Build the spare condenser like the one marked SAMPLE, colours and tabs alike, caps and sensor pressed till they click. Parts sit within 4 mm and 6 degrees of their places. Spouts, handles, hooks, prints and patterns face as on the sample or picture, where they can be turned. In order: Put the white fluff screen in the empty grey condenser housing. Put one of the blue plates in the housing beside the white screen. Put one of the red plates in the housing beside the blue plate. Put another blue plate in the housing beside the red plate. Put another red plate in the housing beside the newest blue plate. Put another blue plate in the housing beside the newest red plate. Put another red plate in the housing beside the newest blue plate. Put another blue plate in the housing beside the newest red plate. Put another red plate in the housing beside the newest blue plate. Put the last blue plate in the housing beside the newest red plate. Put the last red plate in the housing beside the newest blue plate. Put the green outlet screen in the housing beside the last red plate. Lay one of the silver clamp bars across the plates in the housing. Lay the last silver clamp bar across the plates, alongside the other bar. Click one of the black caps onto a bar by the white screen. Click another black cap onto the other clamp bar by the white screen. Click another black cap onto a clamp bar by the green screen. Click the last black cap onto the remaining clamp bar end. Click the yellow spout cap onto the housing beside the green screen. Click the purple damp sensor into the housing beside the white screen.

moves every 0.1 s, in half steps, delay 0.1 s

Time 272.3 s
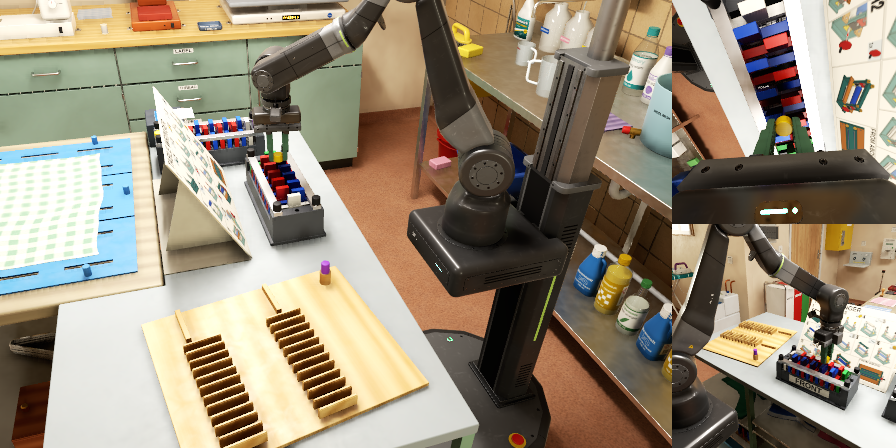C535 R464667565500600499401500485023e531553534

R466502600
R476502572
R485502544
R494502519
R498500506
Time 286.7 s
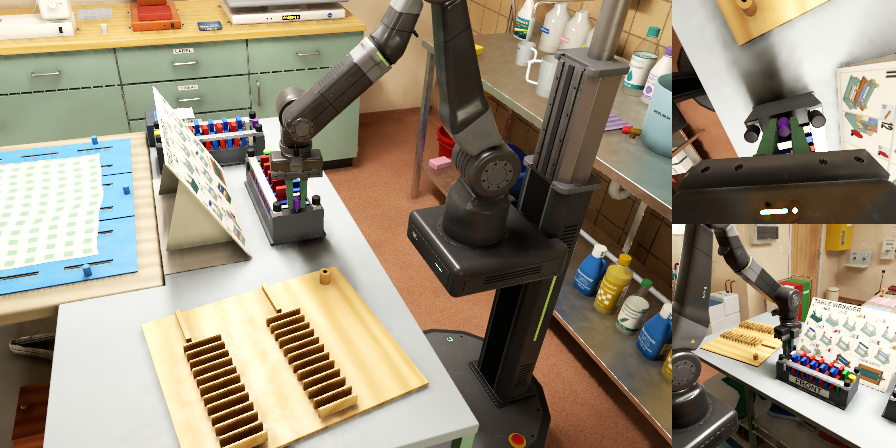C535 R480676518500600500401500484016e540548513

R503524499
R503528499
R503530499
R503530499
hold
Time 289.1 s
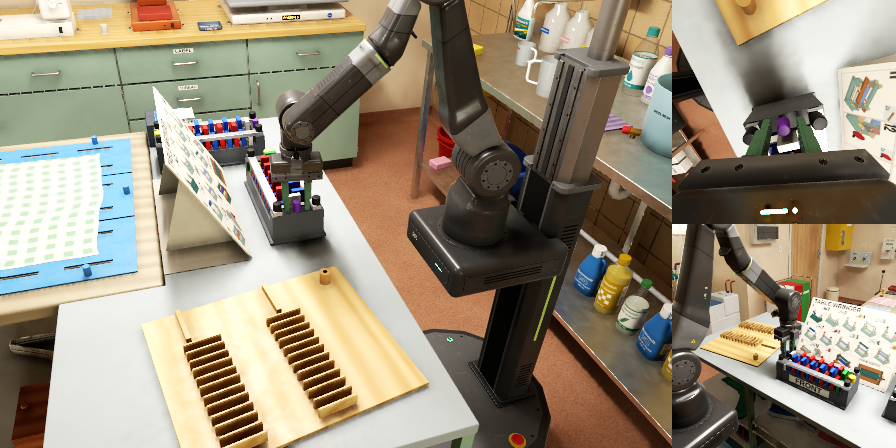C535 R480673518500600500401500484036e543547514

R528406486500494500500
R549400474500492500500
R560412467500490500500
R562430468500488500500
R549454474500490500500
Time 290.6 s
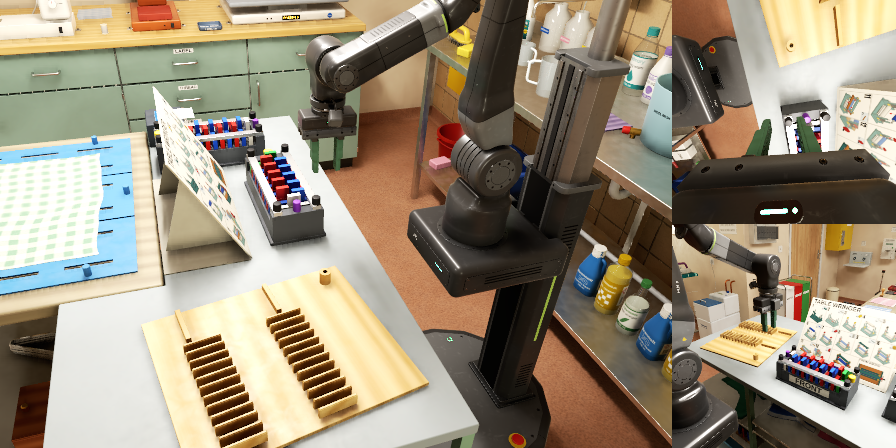C535 R496646509500600500403500475036e574539519

hold
hold
hold
hold
hold
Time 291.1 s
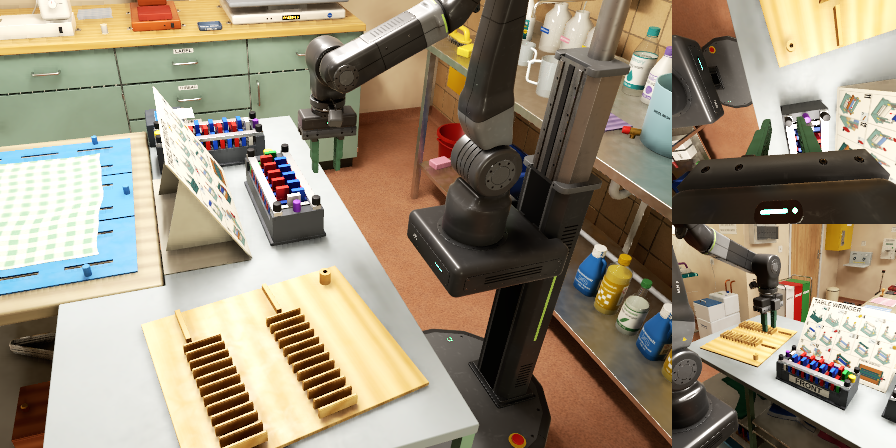C535 R496646509500600500403500475036e574539518

done
